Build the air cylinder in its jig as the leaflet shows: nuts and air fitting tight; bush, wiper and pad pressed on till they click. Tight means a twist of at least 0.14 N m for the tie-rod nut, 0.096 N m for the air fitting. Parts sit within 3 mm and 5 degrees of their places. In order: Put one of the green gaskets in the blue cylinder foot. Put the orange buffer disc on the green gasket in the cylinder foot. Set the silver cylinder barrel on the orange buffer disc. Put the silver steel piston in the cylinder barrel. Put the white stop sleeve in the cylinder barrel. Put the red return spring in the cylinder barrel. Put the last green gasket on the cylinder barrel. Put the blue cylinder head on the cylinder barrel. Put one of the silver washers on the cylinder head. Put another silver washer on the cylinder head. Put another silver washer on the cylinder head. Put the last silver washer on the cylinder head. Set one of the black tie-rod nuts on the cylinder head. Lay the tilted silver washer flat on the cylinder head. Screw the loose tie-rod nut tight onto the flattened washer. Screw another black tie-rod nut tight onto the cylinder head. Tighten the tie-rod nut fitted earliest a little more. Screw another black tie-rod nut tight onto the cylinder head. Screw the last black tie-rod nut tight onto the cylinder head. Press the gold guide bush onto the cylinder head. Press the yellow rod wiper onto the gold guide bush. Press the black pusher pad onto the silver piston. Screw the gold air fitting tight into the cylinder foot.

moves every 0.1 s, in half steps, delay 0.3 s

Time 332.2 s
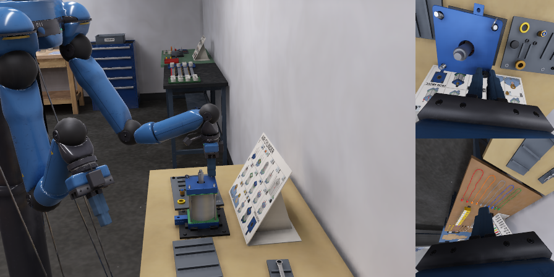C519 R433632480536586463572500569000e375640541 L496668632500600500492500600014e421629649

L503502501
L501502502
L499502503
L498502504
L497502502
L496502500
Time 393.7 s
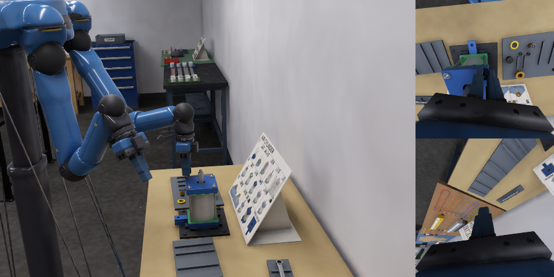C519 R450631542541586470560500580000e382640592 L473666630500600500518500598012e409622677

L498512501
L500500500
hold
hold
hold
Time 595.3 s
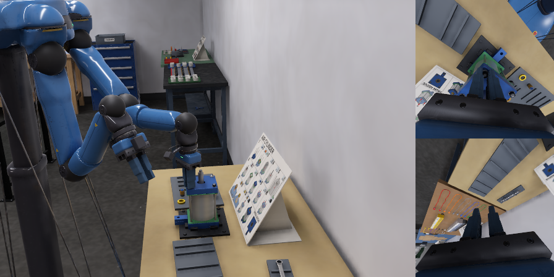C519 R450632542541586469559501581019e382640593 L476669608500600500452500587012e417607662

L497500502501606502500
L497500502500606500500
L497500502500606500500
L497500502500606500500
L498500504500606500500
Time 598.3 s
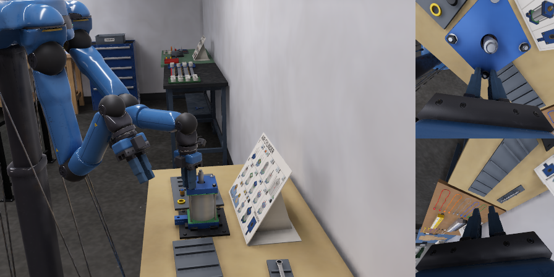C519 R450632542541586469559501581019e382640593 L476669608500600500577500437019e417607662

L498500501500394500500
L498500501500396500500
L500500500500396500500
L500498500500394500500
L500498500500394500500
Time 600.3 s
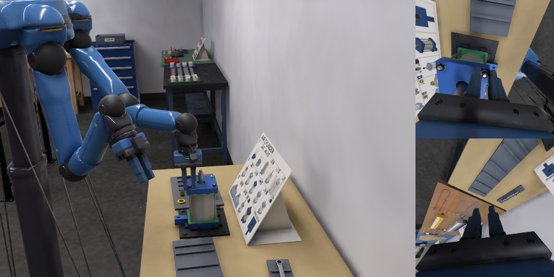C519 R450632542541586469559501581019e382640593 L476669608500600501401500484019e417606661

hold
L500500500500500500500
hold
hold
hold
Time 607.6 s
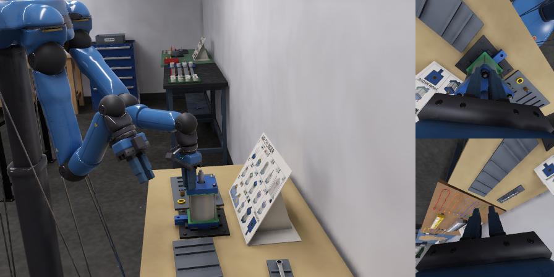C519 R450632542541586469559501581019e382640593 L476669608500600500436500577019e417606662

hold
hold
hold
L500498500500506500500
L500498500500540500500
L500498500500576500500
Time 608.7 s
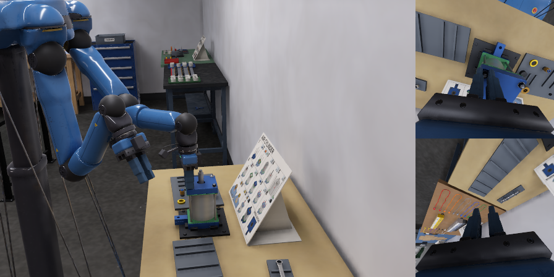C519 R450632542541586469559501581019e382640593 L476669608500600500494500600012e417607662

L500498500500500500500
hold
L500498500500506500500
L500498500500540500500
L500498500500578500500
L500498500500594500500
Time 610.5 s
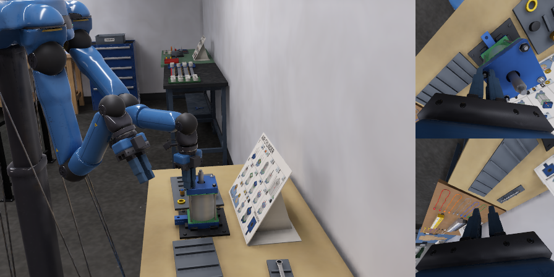C519 R450632542541586469559501581019e382640593 L476669608500600500578500563012e417606662

hold
hold
hold
hold
hold
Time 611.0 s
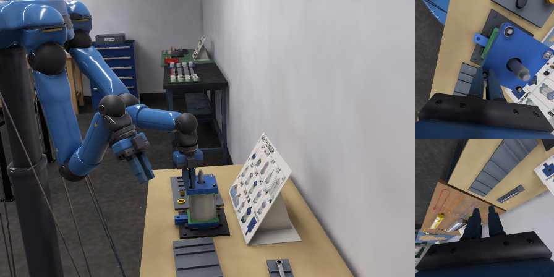C519 R450632542541586469559501581019e382640593 L476669608500600500594500534012e417606662

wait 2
L501498502500530500500
L501498502500556500500
L501498502500566500500
L501498502500564500500
L501498502500540500500
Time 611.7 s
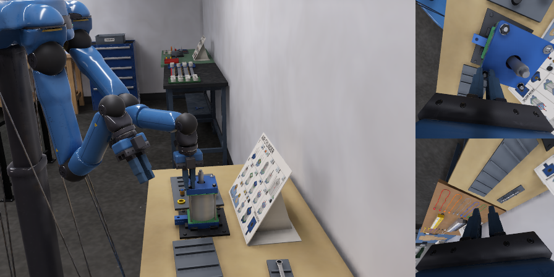C519 R450632542541586469559501581019e382640593 L476669608500600500599500515013e417606662

hold
L500498500500504500500
hold
L500498500500502500515
L500498500500502500505
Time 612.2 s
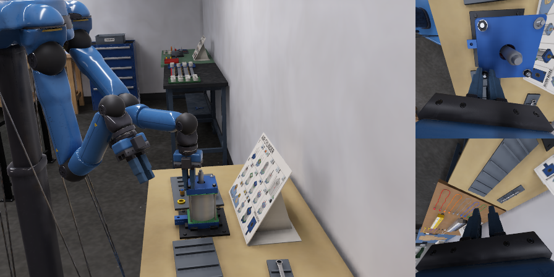C519 R450632542541586469559501581019e382640593 L476669608500600500599500485014e417606662

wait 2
L500496500
L500478500
L498460501
L498454501
L498458501
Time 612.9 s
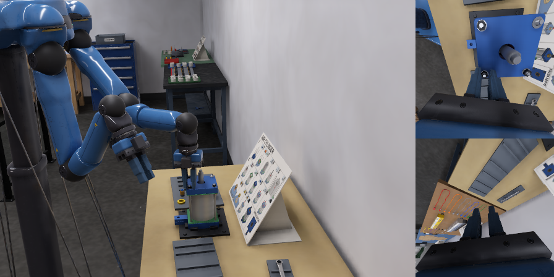C519 R450632542541586469559501581019e382640593 L476668608500600500599500484019e417606661

L500472500
hold
hold
hold
hold
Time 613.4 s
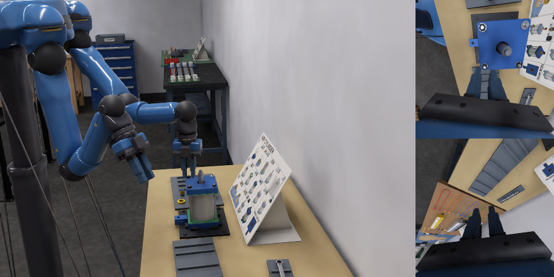C519 R450632542541586469559501581019e382640593 L476658608500600500599500484019e417606661

hold
L495496515500492500500
L488494534500484500500
L485502562500476500500
L482512586500470500504
L485520598500466500500
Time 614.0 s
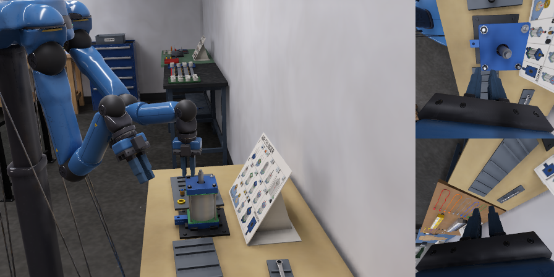C519 R450632542541586469559501581019e382640593 L475657611500600500600500490019e416609664

L489522600500464500500
L492524598500464500500
L496526593503464501497
L501528590503464501500
L506528589500464500500
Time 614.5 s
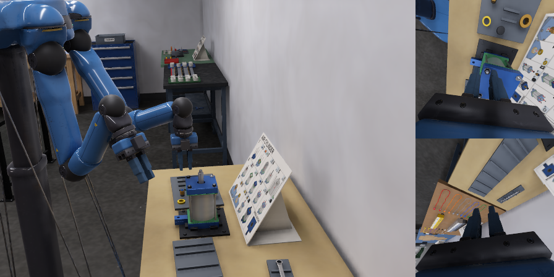C519 R450632542541586469559501581019e382640593 L472662637500600499598500522023e407624680

L508528590500464500500
L512528588501464502500
L515530586501464502500
L517532585502464499500
L519532585502464499500
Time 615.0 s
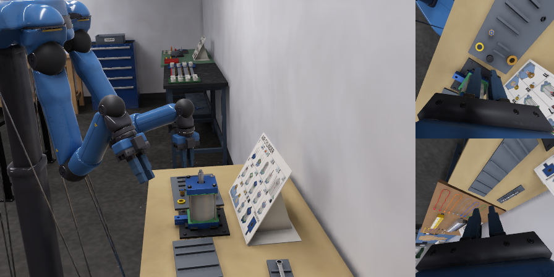C519 R450632542541586469559501581019e382640593 L473669659500600500586500551020e403630691

L522532586500464500504
L527534585500464500500
L531538585502464499500
L536540584502464499500
L539544582500464500497
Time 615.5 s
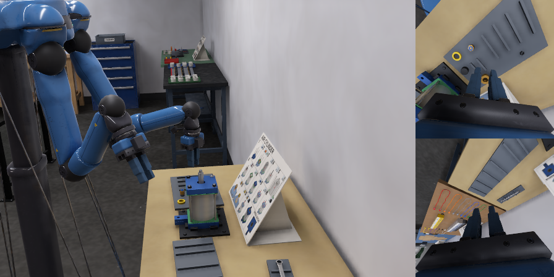C519 R450632542541586469559501581019e382640593 L479680685499600500561501580021e402632702

L541548578500466500500
L540550569502470499500
L532546549502476499507
L519538529501482497500
L507520510
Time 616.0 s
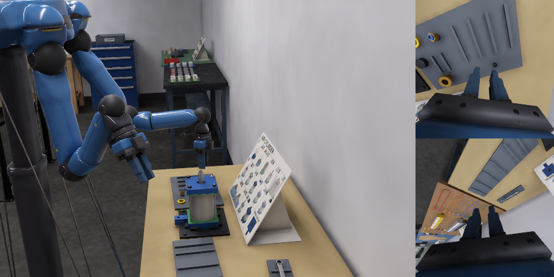C519 R450632542541586469559501581019e382640593 L489693707499600500531500595024e410628709

L501504502
L500498500500500500500
hold
hold
hold
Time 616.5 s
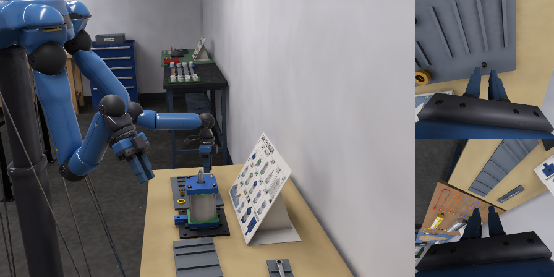C519 R450632542541586469559501581019e382640593 L492698711500600500524500597021e413627710

hold
L499500498
L499502498
hold
hold
hold
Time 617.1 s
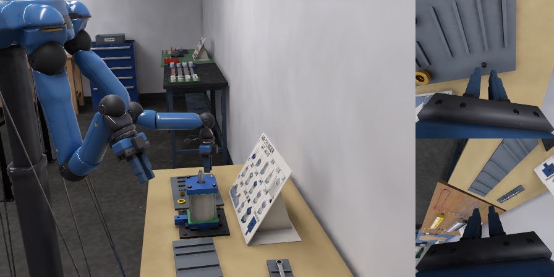C519 R450632542541586469559501581019e382640593 L492698711500600500524500597021e413627710

L500516500500498500500
L499534498
L499544498502498499500
L499544498
L499534498
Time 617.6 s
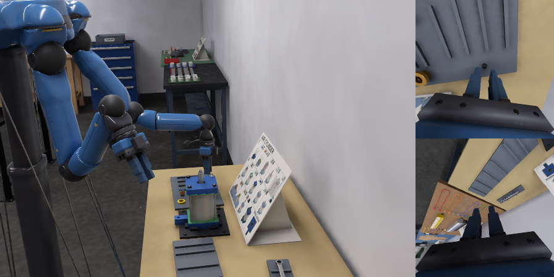C519 R450632542541586469559501581019e382640593 L492702711500600500523500597021e414626710

L500520500
L498510501
hold
L498502501500500500479
hold
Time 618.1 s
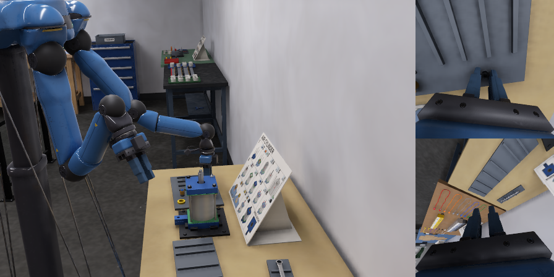C519 R450632542541586469559501581019e382640593 L492710711500600500522500598021e416625710

hold
hold
hold
hold
hold
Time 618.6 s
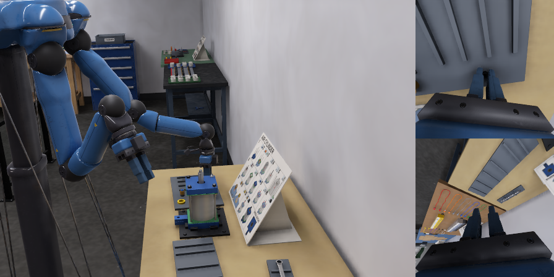C519 R450632542541586469559501581019e382640593 L492710711500600500522500598012e416625710

hold
L500488500
L500474496
L501464483
L501462468500498500500
L504452447
L505444430
L504440419
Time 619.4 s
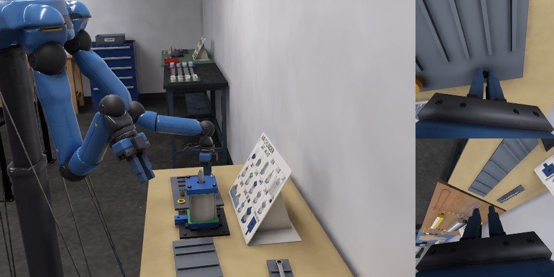C519 R450632542541586469559501581019e382640593 L492705709500600500522500598012e414626709

L503442417
L505442416498498501500
L505442416
L505444416
L504448414500498500500
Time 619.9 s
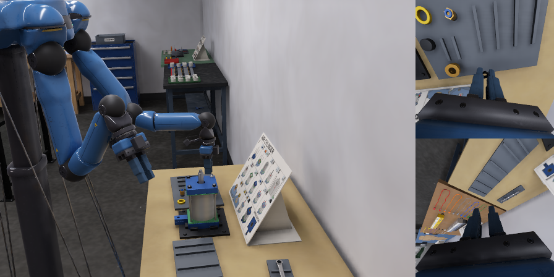C519 R450632542541586469559501580019e382640593 L493690690500600501521499598012e414626702

L504448411
L506448410
L506452410
L504454411
L505458409498498501500
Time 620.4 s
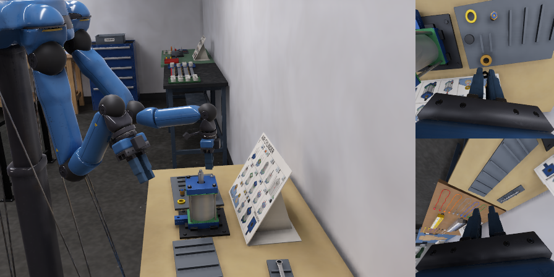C519 R450632542541586469559501580019e382640593 L495674664500600501519499598012e420619689

L505464409
L503476424
L502490441
L502506463499498498500
L500514481
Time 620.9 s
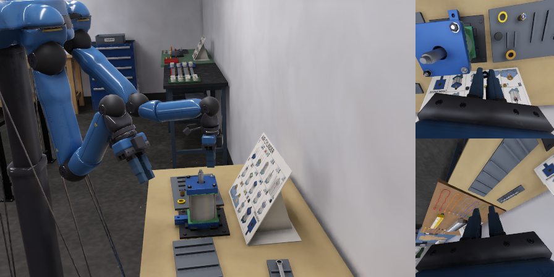C519 R450632542541586469559501580019e382640593 L496663639500600500519500598012e426607675

L500512493
hold
hold
hold
hold
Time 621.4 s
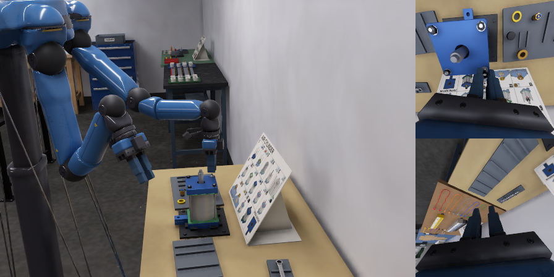C519 R450632542541586469559501581019e382640593 L496664632500600500518500598012e427603672

L498504501
L498508501
L498510501
L500510500
L500508500
L500506500
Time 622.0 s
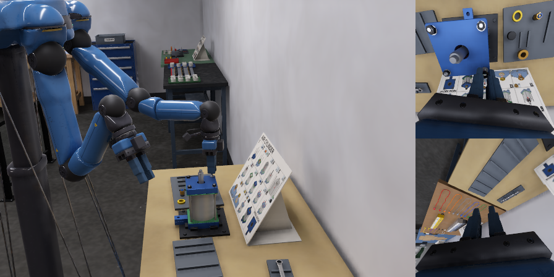C519 R450632542541586469559501581019e382640593 L496665632500600500518500598012e427604672

L500506500
hold
hold
L498500501
L498502501500508500500
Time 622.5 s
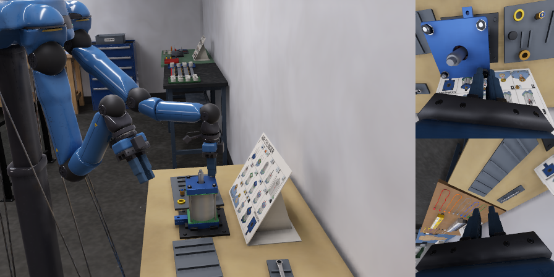C519 R450632542541586469559501581019e382640593 L497668632501600500518500598012e427603672

L498502501501544502500
L498502501501582502500
L498502501500598500500
L499502503500600500500
L499502503500602500500
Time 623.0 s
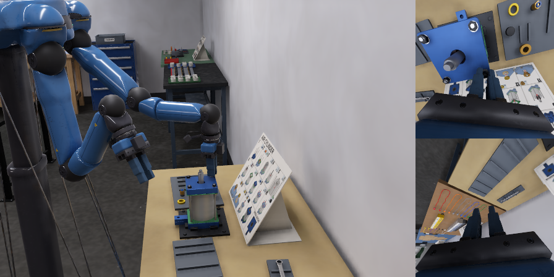C519 R450632542541586469559501581019e382640593 L496668632500600500548500587012e428603672

L501502502500602500500
L501502502500602500500
L501502502500602500500
L502502503500600500500
L502502503500600500500
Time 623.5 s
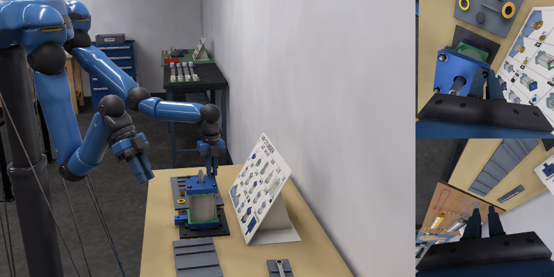C519 R450632542541586469559501581019e382640593 L496668631500600500600500509012e428603672

L502502503500602500500
L504502502500602500500
L504502502500602500500
L504502502500602500500
L504502502500602500500
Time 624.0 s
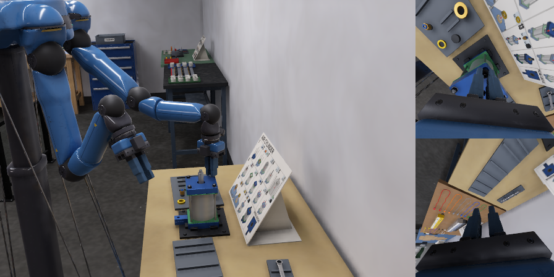C519 R450632542541586469559501581019e382640593 L496668631499600500564500423012e428602672

L504502500499594498500
L504502500499558498500
L504502500499520498500
hold
hold
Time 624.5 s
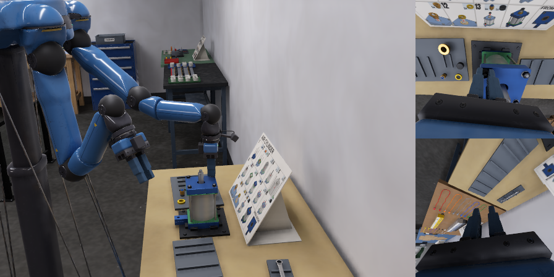C519 R450632542541586469559501581019e382640593 L496668632499600500489500401012e428602672

L504498500
L504496500
hold
hold
hold
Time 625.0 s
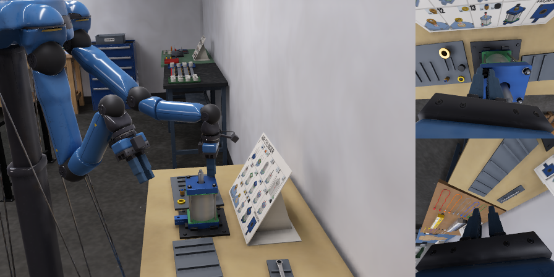C519 R450632542541586469559501581019e382640593 L496668632499600500485500401012e428603672

L504498500
L504500500501500497514
L504500500501500497507
L504500500500498500500
L503500501500498500500
L502500499
hold
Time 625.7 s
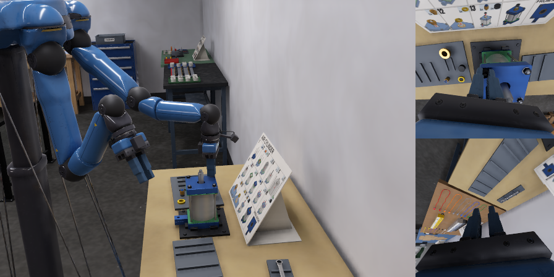C519 R450632542541586469559501581019e382640593 L496668632499600500484500401025e428602672

hold
L498496501
L498494501500492500500
L498496501500454500500
L498498501500416500500
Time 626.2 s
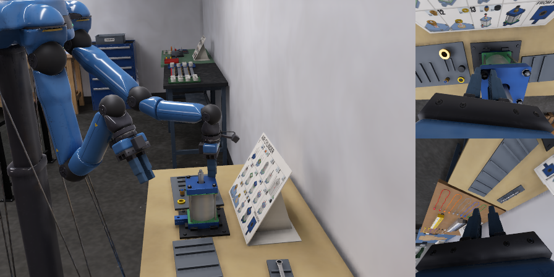C519 R450632542541586469559501581019e382640593 L497668632499600500485500401019e428602672

L498500501500398500500
L500500500500394500500
L500500500502394499500
L500498500502396499500
L499500498500396500500
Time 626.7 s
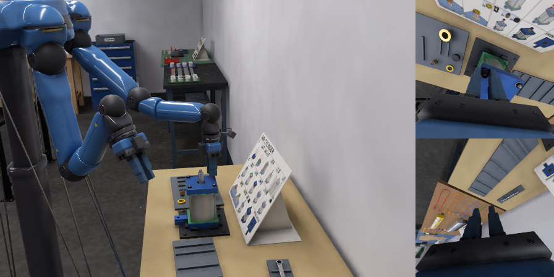C519 R450632542541586469559501581019e382640593 L496667632500600500547500412019e428603672

L498500501500394500500
L498498501500394500500
L500500500500394500500
L500500500500394500500
L500498500500394500500
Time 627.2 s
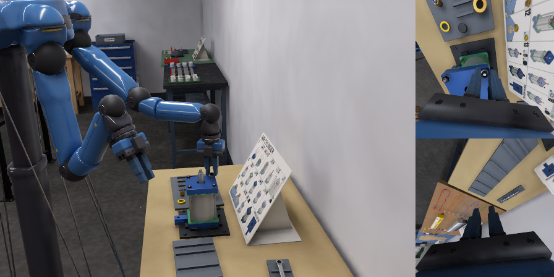C519 R450632542541586469559501581019e382640593 L496667632500600500598500482019e428603672

L500498500500396500500
L500500500500396500500
L498500501500394500500
L498500501500394500500
L500500500500394500500
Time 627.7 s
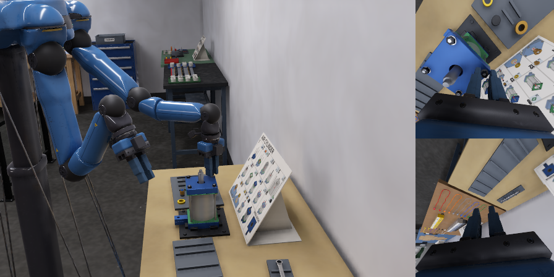C519 R450632542541586469559501581019e382640593 L496667632500600500568500574019e428603672

L500498500500394500500
L500498500500394500500
L500500500500394500500
L500500500500396500500
L500500500500396500500
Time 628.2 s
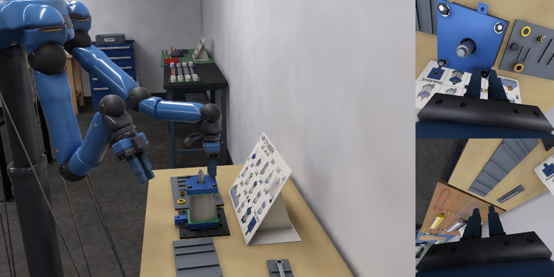C519 R450632542541586469559501581019e382640593 L496667632500600500464500593019e428603672

L498500501500394500500
L498498501502394499500
L500498500502394499500
L499500498499402498500
L500500500500440500500
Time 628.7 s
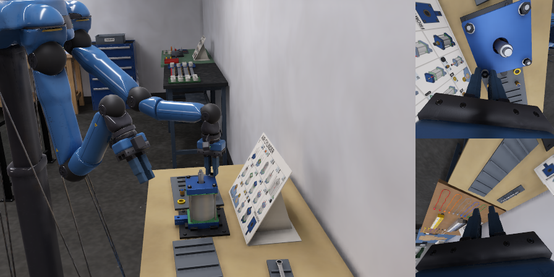C519 R450632542541586469559501581019e382640593 L496667632499600500404499529019e428603672

L500500500500480500500
L500498500
L498500501500500500500
L500500500500500500490
hold
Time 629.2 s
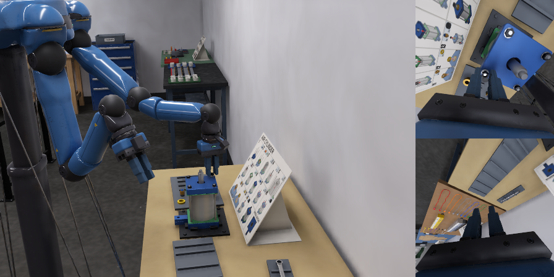C519 R450632542541586469559501581019e382640593 L496667632500600500407500463019e428603672

hold
hold
hold
hold
L500498500500508500500
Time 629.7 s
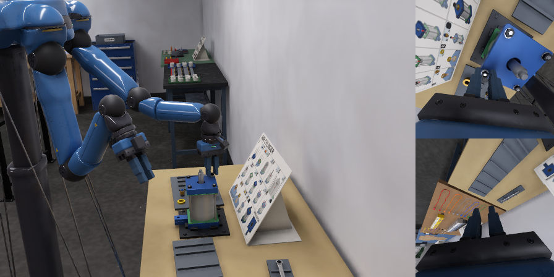C519 R450632542541586469559501581019e382640593 L496667632500600500407500463013e428603672

L500498500500544500496
L500498500500584500500
L500498500500602500500
L500498500500606500500
L501498502500606500500
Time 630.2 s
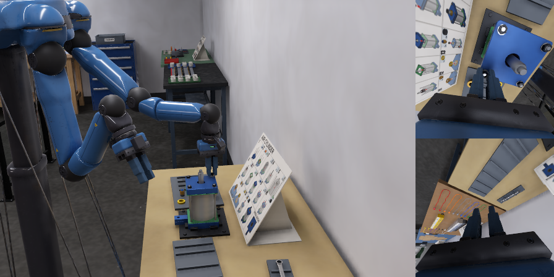C519 R450632542541586469559501581019e382640593 L496668632500600500401500486012e428603672

L501498502500604500500
L501498502500604500500
L500498500500606500500
L500498500500606500500
L500500500500606500500
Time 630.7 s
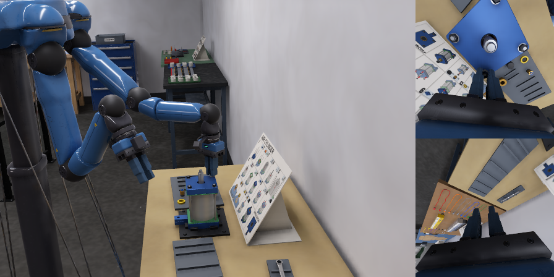C519 R450632542541586469559501581019e382640593 L496668632500600500435500576012e428603672

L500500500500606500500
L500500500500606500500
L500500500500604500500
L500500500500604500500
L500500500500606500500
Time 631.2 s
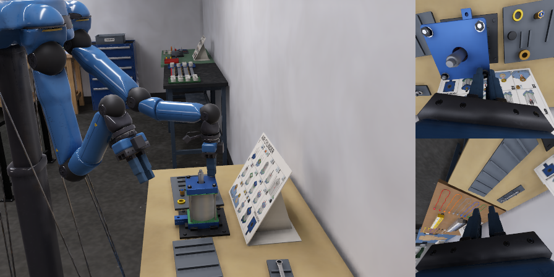C519 R450632542541586469559501581019e382640593 L496668632500600500539500592012e428603672

L500500500500606500500
L500500500500606500500
L500500500500606500500
L500500500500606500500
L500500500500606500500
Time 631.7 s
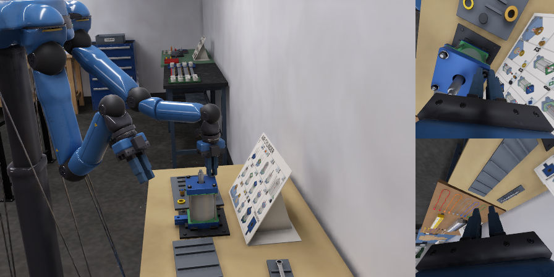C519 R450632542541586469559501581019e382640593 L496668632500600500596500526012e428603672

L500500500500606500500
L500500500500606500500
L500500500500604500500
L500500500500604500500
L500500500500606500500
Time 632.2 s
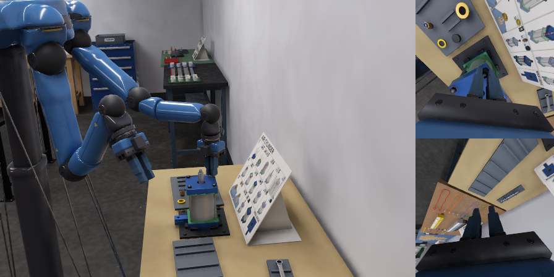C519 R450632542541586469559501581019e382640593 L496668632500600500573500432012e428603672

L500500500500598500514
L500500500500562500507
hold
hold
hold
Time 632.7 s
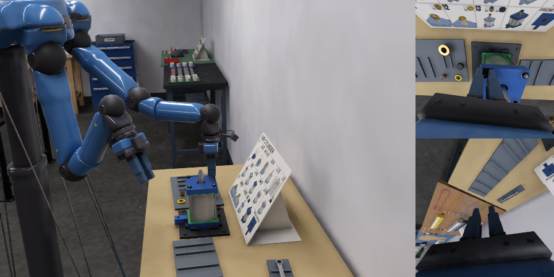C519 R450632542541586469559501581019e382640593 L496668632500600500489500401012e428603672

L500498500500500500500
L498498501500492500500
L498498501500456500500
L498500501500416500500
L500500500500398500500
